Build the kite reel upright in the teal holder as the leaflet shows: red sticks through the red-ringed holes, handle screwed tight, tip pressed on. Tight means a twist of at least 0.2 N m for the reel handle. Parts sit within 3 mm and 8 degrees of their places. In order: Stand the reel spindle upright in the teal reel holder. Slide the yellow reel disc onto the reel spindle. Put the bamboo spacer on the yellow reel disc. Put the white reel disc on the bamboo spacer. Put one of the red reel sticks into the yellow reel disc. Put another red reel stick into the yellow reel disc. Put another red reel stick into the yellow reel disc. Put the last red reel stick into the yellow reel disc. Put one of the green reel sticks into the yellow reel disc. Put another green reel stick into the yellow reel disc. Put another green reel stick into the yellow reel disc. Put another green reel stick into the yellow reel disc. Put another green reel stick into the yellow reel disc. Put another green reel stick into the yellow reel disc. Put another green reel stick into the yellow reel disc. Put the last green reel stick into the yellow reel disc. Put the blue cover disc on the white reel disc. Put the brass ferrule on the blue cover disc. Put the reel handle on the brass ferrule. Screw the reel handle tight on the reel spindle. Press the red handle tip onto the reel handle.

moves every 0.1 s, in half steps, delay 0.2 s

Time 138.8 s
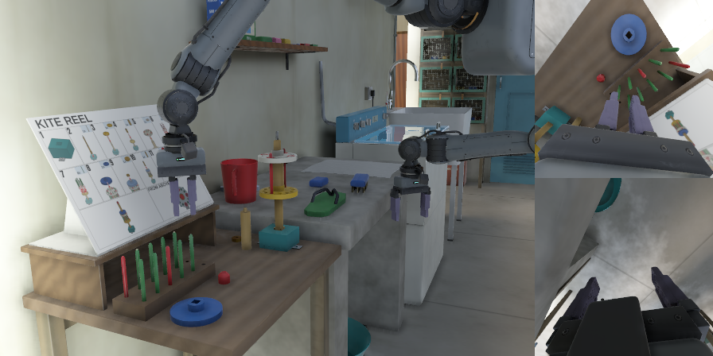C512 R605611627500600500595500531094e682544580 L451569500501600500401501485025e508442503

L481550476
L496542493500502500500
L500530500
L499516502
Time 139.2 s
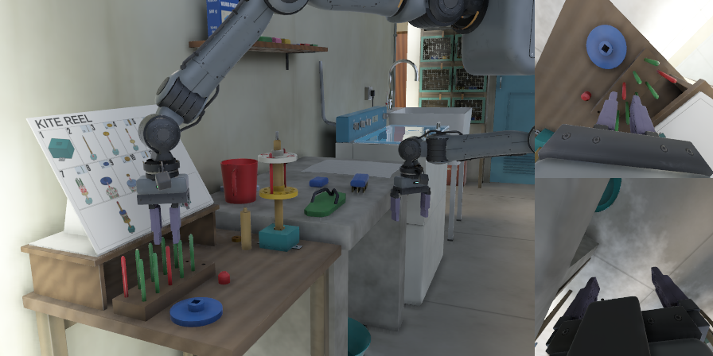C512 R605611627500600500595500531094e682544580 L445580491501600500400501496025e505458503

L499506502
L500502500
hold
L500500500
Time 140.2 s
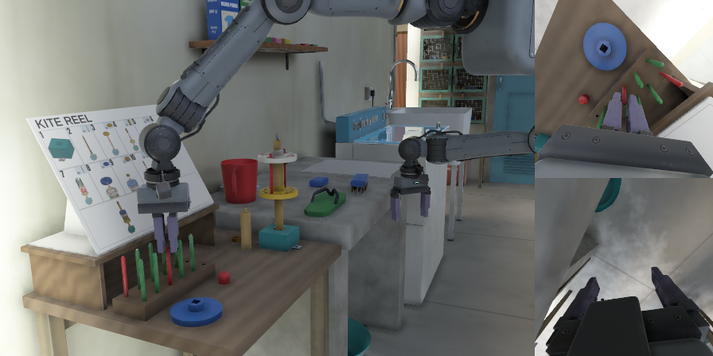C512 R605611627500600500595500531094e682544580 L445584491501600500400501496007e505462503

L500486500
L500460500
L498434499
L498422501
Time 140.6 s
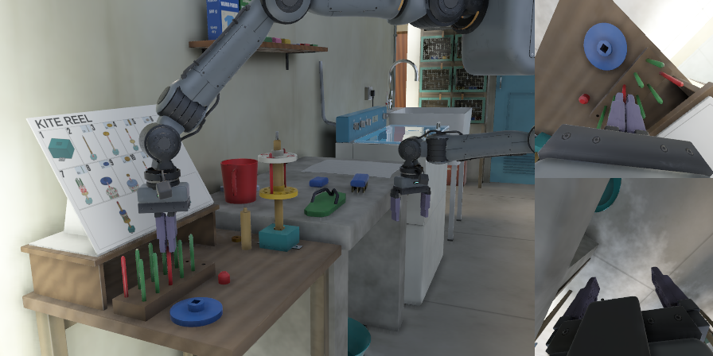C512 R605611627500600500595500531094e682544580 L445583491501600500400501496006e505461503

L499414502
L503406503
L511412520500504500500
L527430545500508500500e522420518
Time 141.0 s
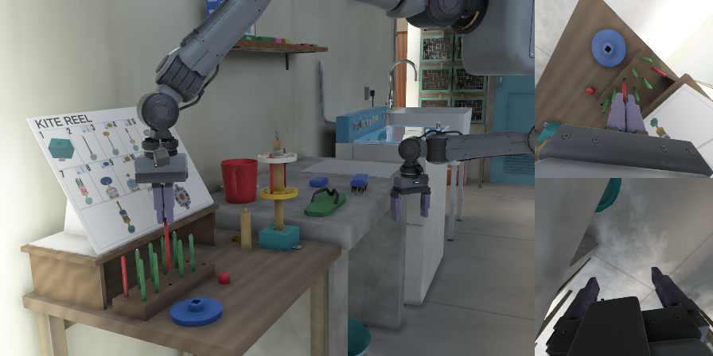C512 R605611627500600500595500531094e682544580 L445566491500600499400500496006e507446503

L543450565501512498500
L549458579501514498500
L550462584500516500500
L550462584500516500500
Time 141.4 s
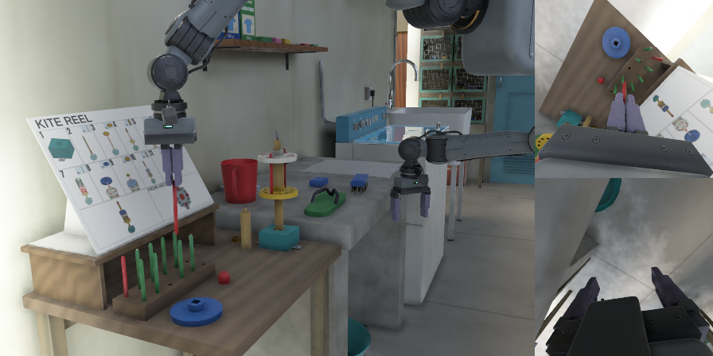C512 R605611627500600500595500531094e682545580 L450550500500600500400500501006e511429506

L550462584501516498500
L552462584501516498500
L552462584501516498500
L552462584501516498500e526458526
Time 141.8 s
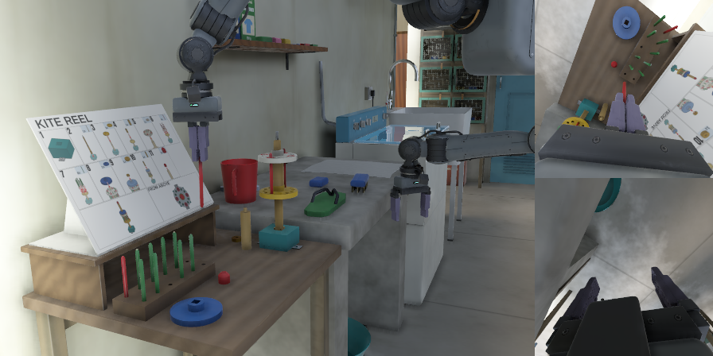C512 R605611627500600500595500531094e682545580 L461541519500600499401500514006e517416510

L550464584500514500500e526462528
L550464584502514501500e524472511
L552462584502516499500e516486486
L552462584501516498500e504502470
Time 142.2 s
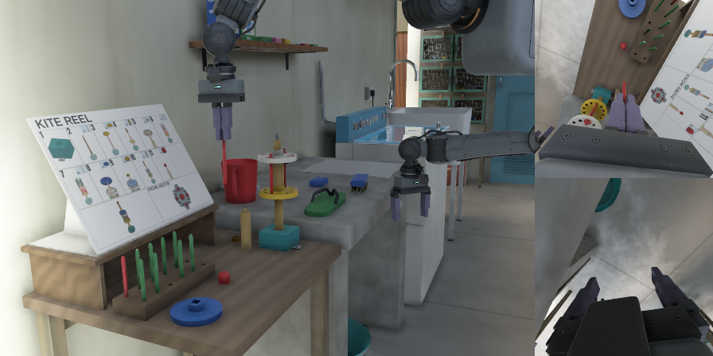C512 R605611627500600500595500531094e682544580 L473533537500600499403500525006e523407516

L552462584500516500500e494516469
L552462584500516500500e492514485
L549466579501514498500e495502511
L543476570501514498500e490508516
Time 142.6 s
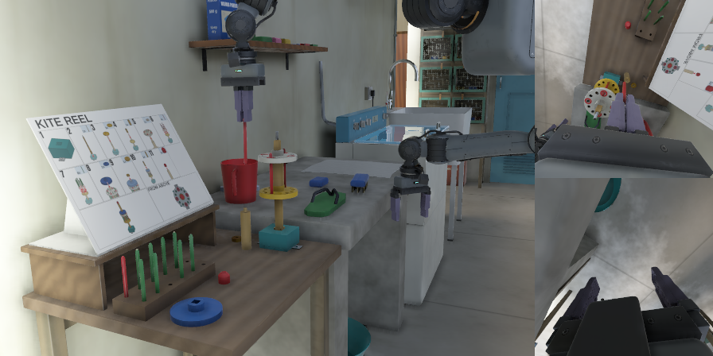C512 R605611627500600500595500531094e682544580 L483526554500600500406500535006e525406511

L530490550500510500500e483518508
L515510523e482520504
L503518505
hold
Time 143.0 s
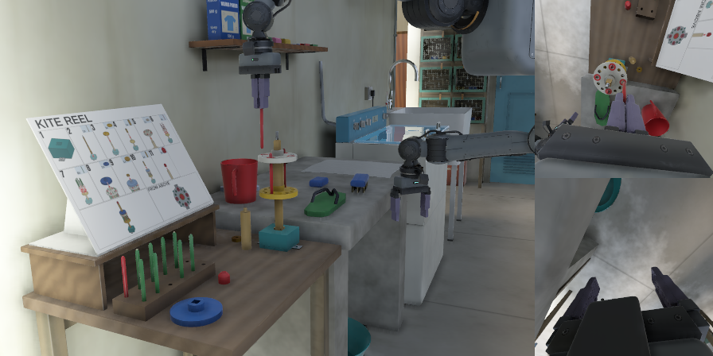C512 R605611627500600500595500531094e682545580 L493519571500600500411500546006e523409513

hold
hold
L500504500
L501508498499502498500
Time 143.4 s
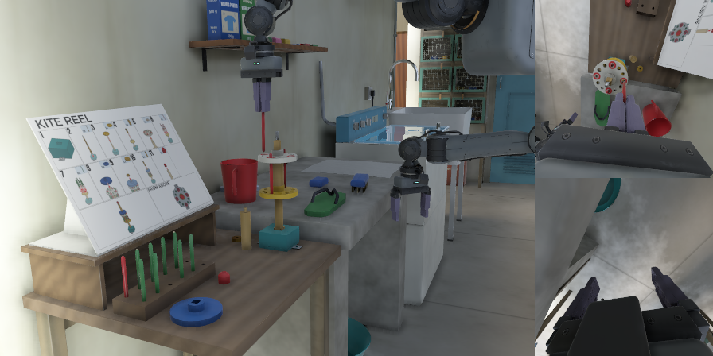C512 R605611627500600500595500531094e682545580 L494521571500600500411500546006e521410513

L501514498
L500522500
L500544500
L500564500
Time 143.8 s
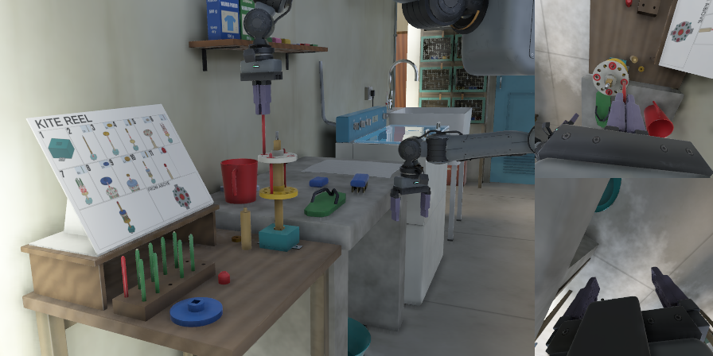C512 R605611627500600500595500531094e682545580 L494524571501600499412501547006e520411514

L500576500
L500578500e469544523
L500566500
L500548500
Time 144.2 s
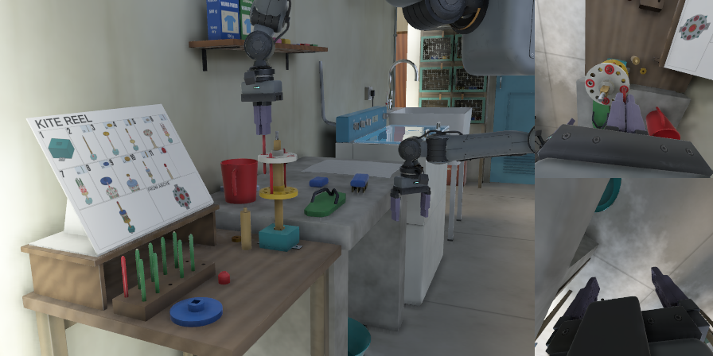C512 R605611627500600500595500531094e682545580 L494536571501600499412501547006e514419517

L500530500
L500516500
L499506502
hold
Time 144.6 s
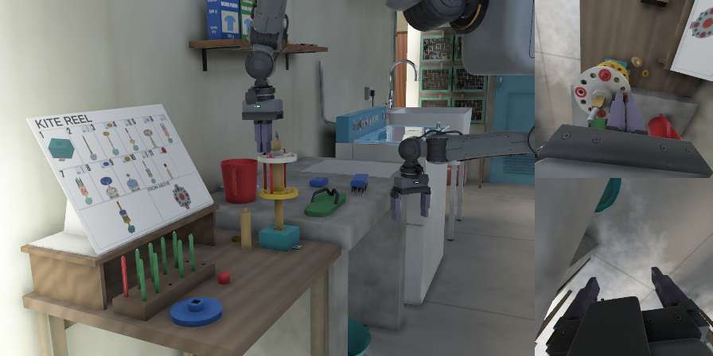C512 R605611627500600500595500531094e682544580 L494548571501600499412501547006e510426519

L500500500
hold
hold
L500500500500500500510
hold
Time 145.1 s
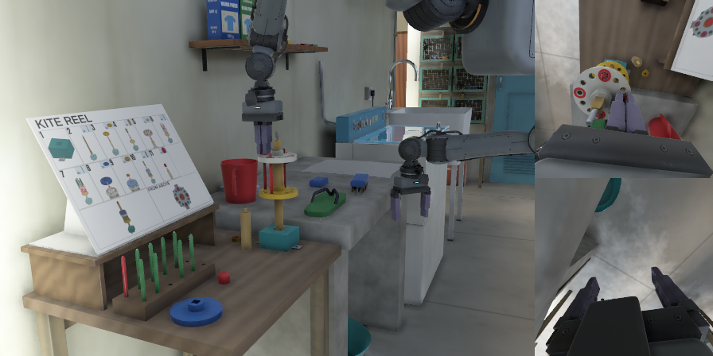C512 R605611627500600500595500531094e682544580 L494548571501600499412501547006e510427520

hold
hold
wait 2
L500496500
L499480498
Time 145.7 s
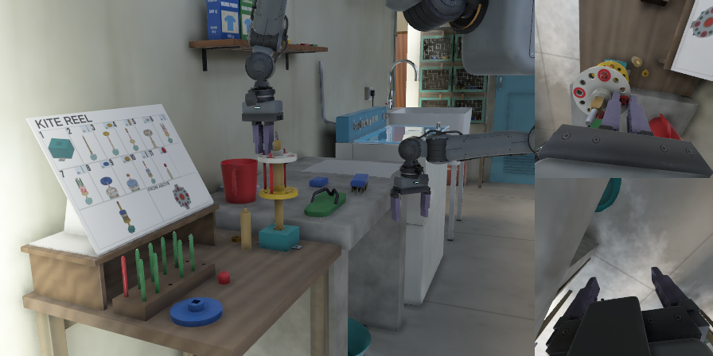C512 R605611627500600500595500531094e682544580 L494548571501600499412501547016e510427520

L494466492
L475474469500498500500
L455490438498496499503
L442498422500496500500
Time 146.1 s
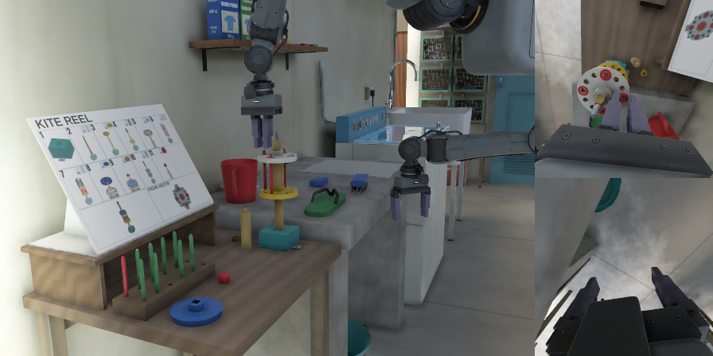C512 R605611627500600500595500531094e682544580 L493543570501600500411501547016e511424518

L441500418500496500500e515484475
L441500418500496500500e513486481
L439500419499496502500
L439502419499496502500
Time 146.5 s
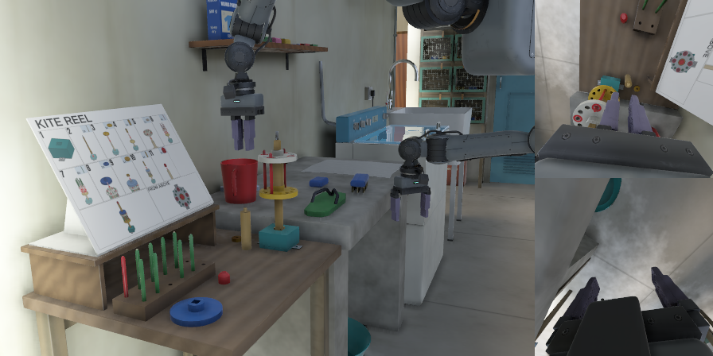C512 R605611627500600500595500531094e682544580 L480543553501600499410501544019e514420512

L441502418500494500500
L441500418500494500500
L441500420500496500503
L441502420499496502500
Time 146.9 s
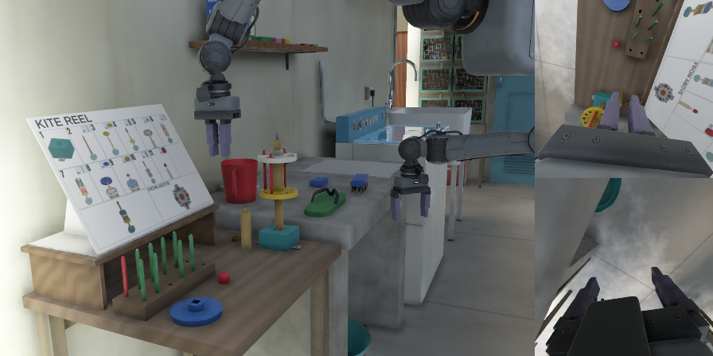C512 R605611627500600500595500531094e682545580 L469543537501600499409501541019e515420508

L441502418499496502500
L439500417500496500500
L439502417500496500500
L441502420499496502500
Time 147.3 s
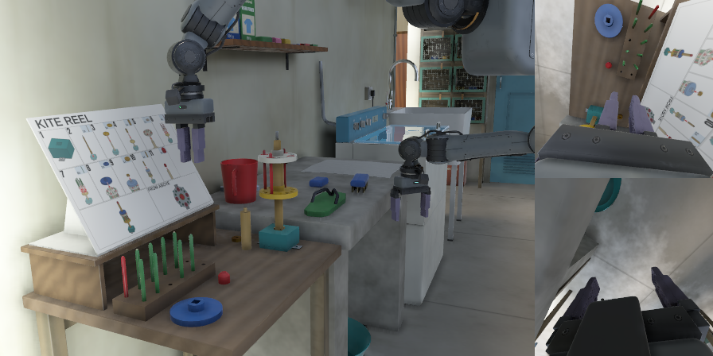C512 R605611627500600500595500531094e682545580 L454543517501600500407501537022e514424505

L441502420499496502500
L441502420500494500500
L441502418500494500503
L441500420499496502500
